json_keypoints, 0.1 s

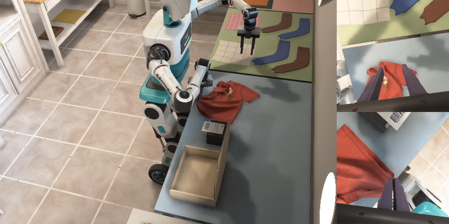R 250 -164 123, -14 0 -99, -85 -52 12, 4. L 462 218 233, 0 0 -100, 100 2 0, 49. Base. Camera 642 -1583 1452, -27 67 -69, 95 32 -7
{"right": {"points": [266.5, -163.1, 241.7, 260.3, -157.3, 121.4, 239.7, -169.9, 124.3]}, "left": {"points": [462.6, 217.5, 353.2, 497.2, 218.3, 233.2, 427.7, 216.9, 233.3]}, "base": [0.0, 0.0, 0.000]}

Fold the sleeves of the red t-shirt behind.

{"right": {"points": [265.6, -164.4, 226.3, 258.9, -158.8, 106.1, 239.1, -170.9, 108.9]}, "left": {"points": [462.6, 217.2, 353.4, 497.2, 218.0, 233.4, 427.8, 216.6, 233.5]}, "base": [0.0, -0.1, 0.000]}
